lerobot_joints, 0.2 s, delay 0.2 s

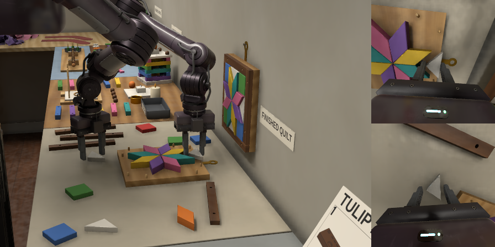R joints 50 -8 -115 82 -66 -37 -116, 192 92 22, 0 0 -100, 88 47 0, 54. L joints 55 3 -85 50 -68 -28 40, 483 -2 41, 0 0 -100, 100 1 0, 37. Torso joints 891. Base. Camera 151 -1359 600, 21 92 -32, 98 -22 1
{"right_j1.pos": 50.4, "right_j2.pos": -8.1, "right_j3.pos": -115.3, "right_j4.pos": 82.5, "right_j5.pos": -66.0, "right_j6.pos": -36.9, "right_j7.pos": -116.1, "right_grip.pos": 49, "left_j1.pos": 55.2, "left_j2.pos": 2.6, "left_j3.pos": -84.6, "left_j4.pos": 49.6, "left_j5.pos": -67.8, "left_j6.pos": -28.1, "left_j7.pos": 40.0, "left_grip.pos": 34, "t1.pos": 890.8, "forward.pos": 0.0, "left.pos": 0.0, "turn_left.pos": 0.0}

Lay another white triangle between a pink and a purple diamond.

{"right_j1.pos": 50.0, "right_j2.pos": -8.2, "right_j3.pos": -115.8, "right_j4.pos": 81.5, "right_j5.pos": -65.0, "right_j6.pos": -36.7, "right_j7.pos": -117.0, "right_grip.pos": 32, "left_j1.pos": 54.9, "left_j2.pos": 2.2, "left_j3.pos": -85.0, "left_j4.pos": 48.4, "left_j5.pos": -66.8, "left_j6.pos": -27.8, "left_j7.pos": 39.1, "left_grip.pos": 47, "t1.pos": 890.8, "forward.pos": -0.1, "left.pos": 0.0, "turn_left.pos": 0.0}
